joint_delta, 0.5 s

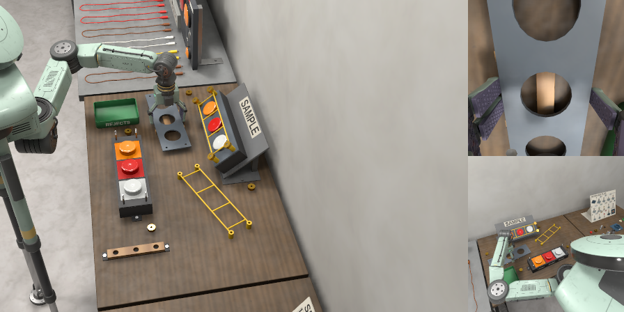R joints -58 98 84 105 -99 -94 58, 709 37 21, 0 0 -100, -96 28 0, 104. Torso joints 614. Base. Camera -49 -1414 1423, 43 58 -70, 83 -55 6

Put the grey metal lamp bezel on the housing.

R500515491496484495501490 T501 B500500500
